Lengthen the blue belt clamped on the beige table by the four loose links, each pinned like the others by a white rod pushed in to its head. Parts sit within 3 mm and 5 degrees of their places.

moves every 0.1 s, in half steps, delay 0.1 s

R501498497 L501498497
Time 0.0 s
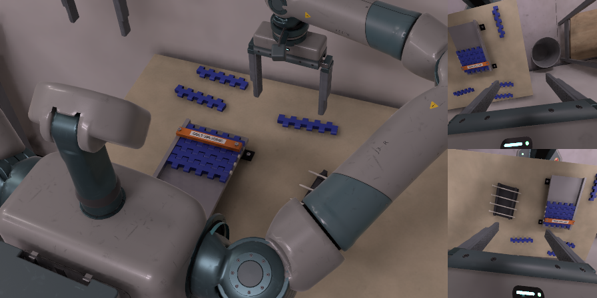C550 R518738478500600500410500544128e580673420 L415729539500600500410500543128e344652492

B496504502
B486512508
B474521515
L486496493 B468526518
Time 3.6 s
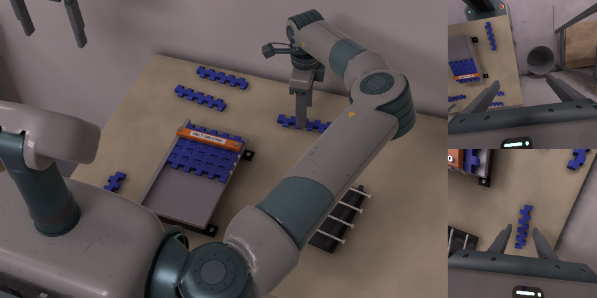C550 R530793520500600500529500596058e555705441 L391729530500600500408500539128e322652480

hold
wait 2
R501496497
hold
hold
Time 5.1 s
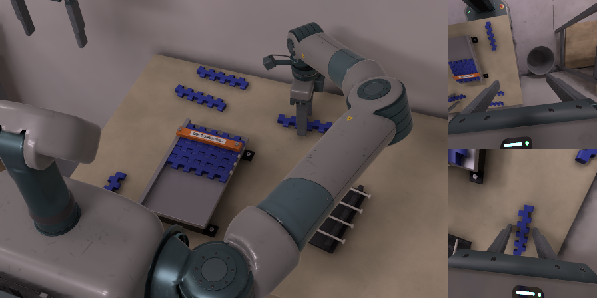C550 R530803521500600500528500596058e554710442 L391729530500600500408500539128e322652480

hold
R501498497500500500460
R501498497500500500460
R501498497500500500460
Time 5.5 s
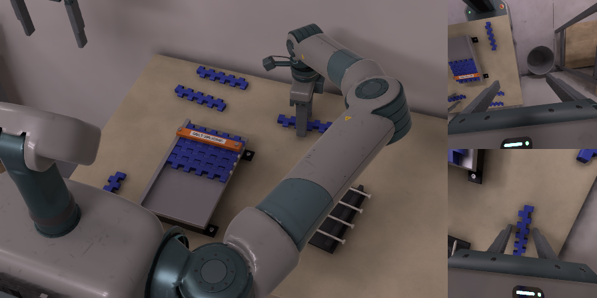C550 R530803521500600500528500596039e554710442 L391729530500600500408500539128e322652480

R501498497500500500490
R501498497500500500490
R501498497500500500490
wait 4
R498476496
R498448496
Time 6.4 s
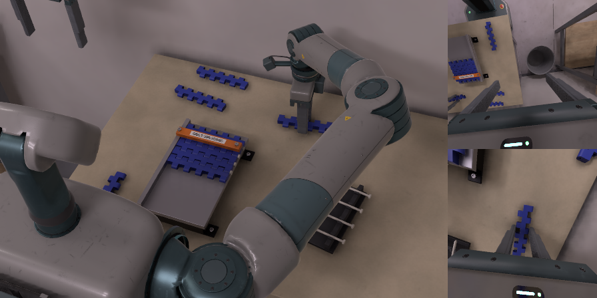C550 R530803521500600499528500596037e554710442 L391729530500600500408500539128e322652480

R498400496
R489374489
R455384462500502500500
R415420433
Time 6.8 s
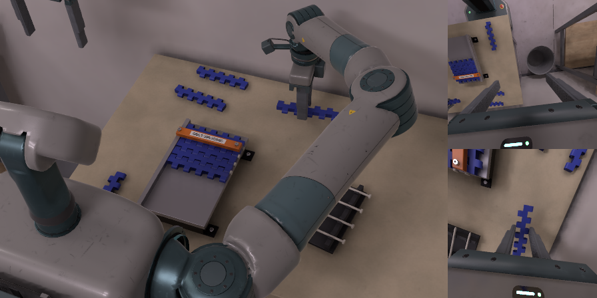C550 R528785519500600500529500596037e555700439 L391729530500600500408500539128e322652480

R385460408498504501500
R372482398498506501500e499462492
R367496396e490470502
R365500395498506501500e480470510
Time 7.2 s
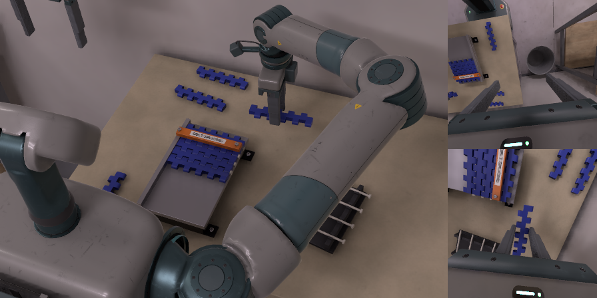C550 R507779504501600501532499595037e556692437 L391729530500600500408500539128e322652480

R365502395498506501500e471480520
R365500395499506503500e463478526
R367500394499506503500e453478532
R367500394499506503500
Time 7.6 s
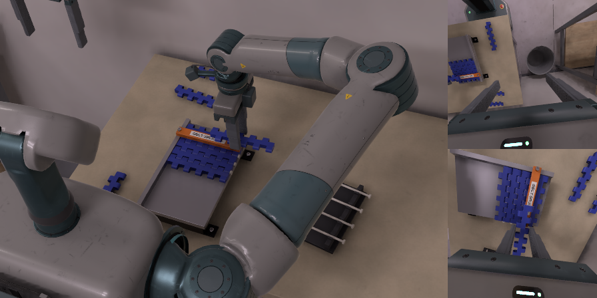C550 R484780486501600501535499594037e550687440 L391729530500600500408500539128e323652480

R367504396498506501500
R374512402498506501500
R402526423
R438536449
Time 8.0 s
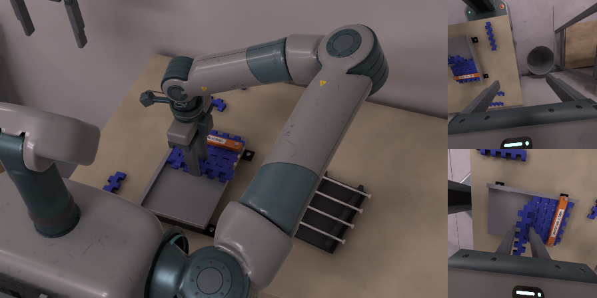C550 R462781471502600500538499593037e538684449 L391729530500600500408500539128e323652480

R472532475e480518519
hold
hold
hold
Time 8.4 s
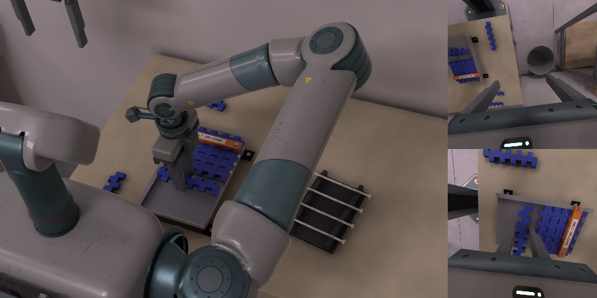C550 R459786468501600500538500592037e535686451 L391729530500600500408500539128e323652480

hold
R500510500
R499524503500502500500
R499532503
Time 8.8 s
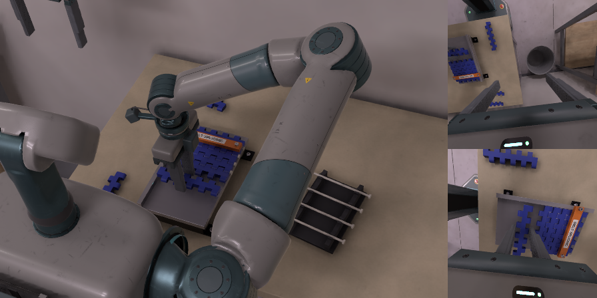C550 R459787468501600500538500592037e535687452 L391729530500600500408500539128e323652480

R496528502
R494518500
R494508500
R496504500
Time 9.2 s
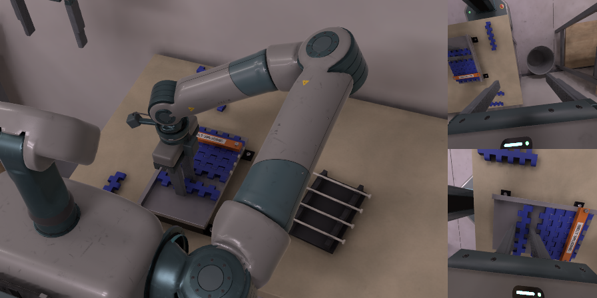C550 R458791469501600500539500592037e534691453 L391729530500600500408500539128e323652480

R499500498501500502510
R501500497501500502509
hold
hold
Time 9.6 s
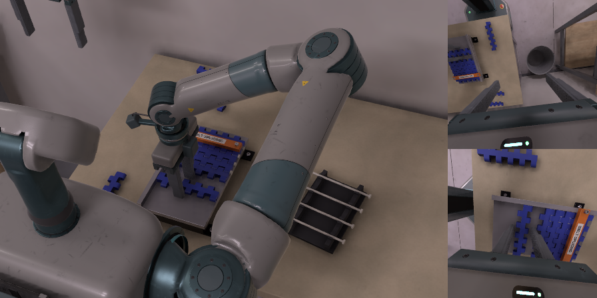C550 R458792469500600500539500592046e534691453 L391729530500600500408500539128e323652480

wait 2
R501496497513500495500
R500492496528500489500
R498488494537498485500
R498486496539498484500e448460515
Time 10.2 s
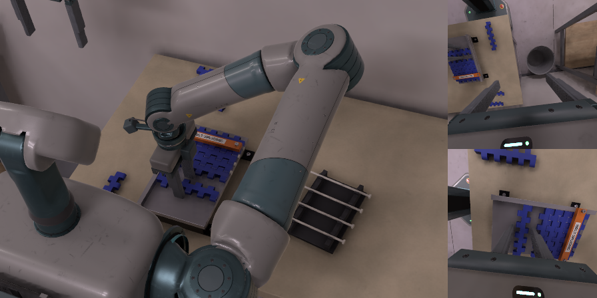C550 R458791469505599512538487591046e530687454 L391729530500600500408500539128e323652480

R502488506528500489500
R509492516
R514498524
R516500528
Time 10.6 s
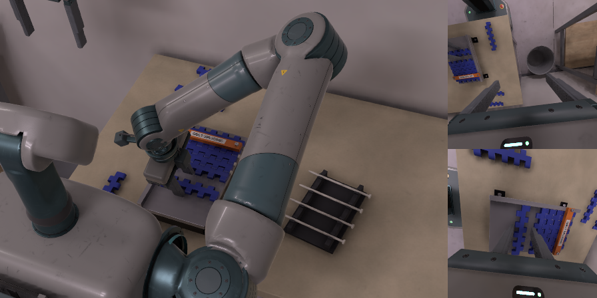C550 R458790471510597524537474589046e526684455 L391729530500600500408500539128e323652480

R513500527
R509498522
R508498519
R506498515
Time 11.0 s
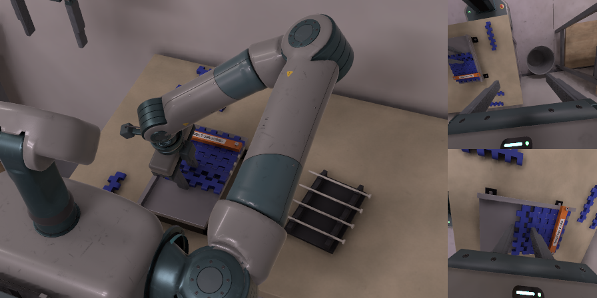C550 R460790476510597524537474589046e528684455 L391729530500600500408500539128e323652480

hold
R503498503
hold
hold
R499496492
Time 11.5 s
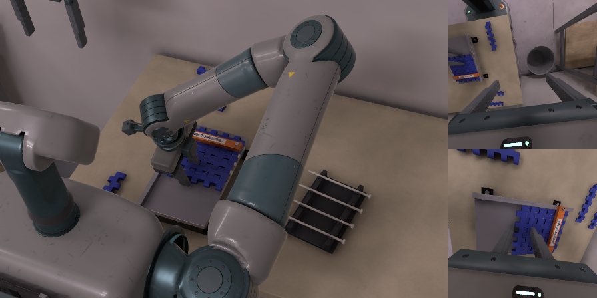C550 R461790477510597524537474589046e528685454 L391729530500600500408500539128e323652480

R497492486
R496478484494500502500
R505464485489500505479e520474481
R541460473485502506500e559472459
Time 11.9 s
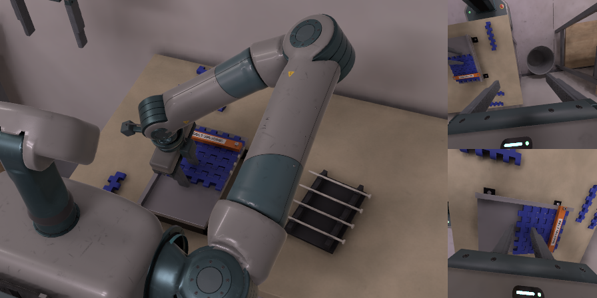C550 R460787475509597521538477590031e529683453 L391730530500600500408500539128e323652480

R583466454486504508500e598480434
R617480433486508508500e627494414
R636494425487508505500e636502399
R640502424489510505500e632510388
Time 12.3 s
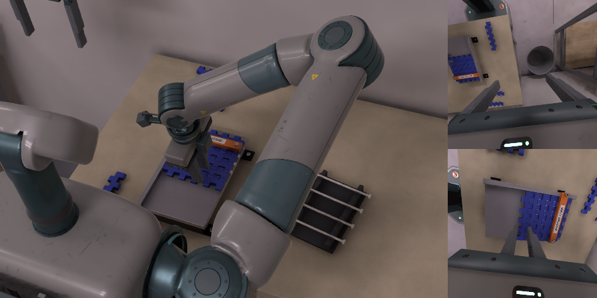C550 R474783468506599514541485590025e548680440 L391729530500600500408500539128e323652480

R640506424491510504500e626514375
R638506425491510504500
R640506424490508502500
R640504424490508502500e603528344
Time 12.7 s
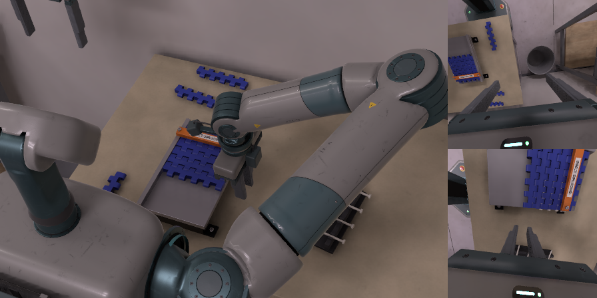C550 R498784455503600508546491588025e570683416 L391729530500600500408500539128e322652480

R640506424490510502500e590532338
R636510425491510504500e581556331
R629516430491508504500e568568337
R600526444493506503500
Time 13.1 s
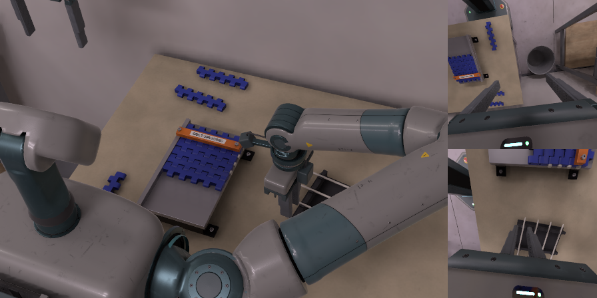C550 R521785442501600503551497586025e585691386 L391729530500600500408500539128e323652480

R567532464496504500500
R532526483
hold
hold
